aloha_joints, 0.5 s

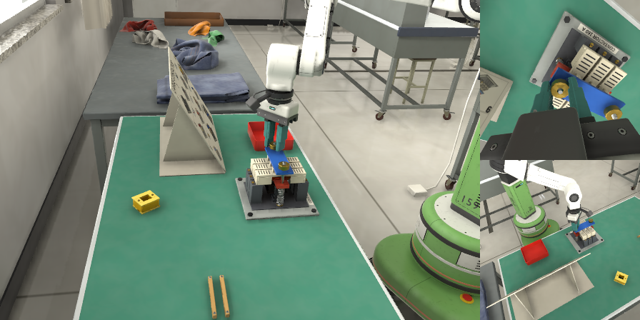R joints 59 96 -120 107 86 -59 -151, 815 -157 137, 0 0 -100, -33 94 0, 26. Torso joints 512. Base. Camera 1409 638 639, -46 -74 -49, -86 50 4
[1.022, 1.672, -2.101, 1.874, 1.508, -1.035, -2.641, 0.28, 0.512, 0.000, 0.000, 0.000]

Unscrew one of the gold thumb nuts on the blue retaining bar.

[1.025, 1.666, -2.094, 1.872, 1.505, -1.042, -2.534, 0.44, 0.512, 0.000, 0.000, 0.000]
